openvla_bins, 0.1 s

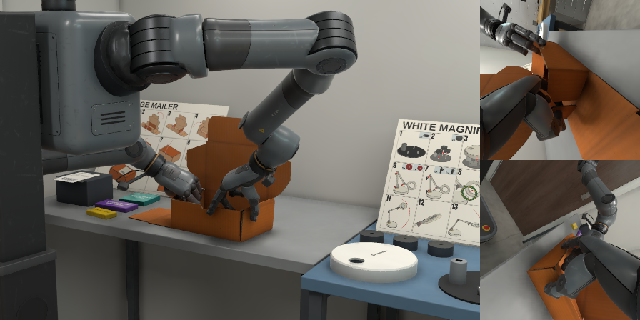R -1 123 1619, 8 84 54, -95 -10 30, 63, tips 22 12 125, 30 117 119, 6 68 127, -13 40 67. L -123 124 1793, 38 67 64, -81 -10 58, 0, tips 16 -38 106, 24 -52 107, 6 -46 61, -14 -43 57. Base. Camera 494, 1 -98 -19

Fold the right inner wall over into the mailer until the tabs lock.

129 128 127 128 127 127 129 128 128 128 128 128 128 128 128 128 128 128 128 128 128 128 128 128 128 0 128 128 128 128 128 128 128 128 128 128 128 128 128 128 128
